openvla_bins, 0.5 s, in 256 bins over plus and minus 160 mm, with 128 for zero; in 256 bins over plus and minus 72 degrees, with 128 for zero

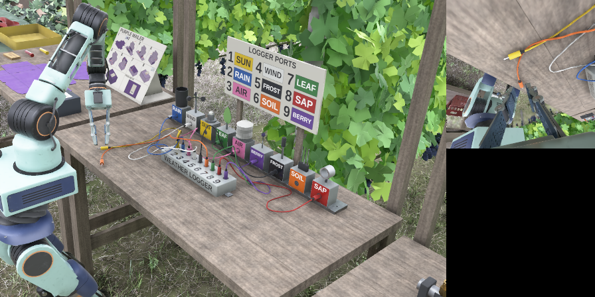R -456 -35 1889, 9 99 -12, 98 -7 21, 28. Base. Camera 922, 5 -89 -45

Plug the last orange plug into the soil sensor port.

127 132 129 126 127 129 51 128 128 128
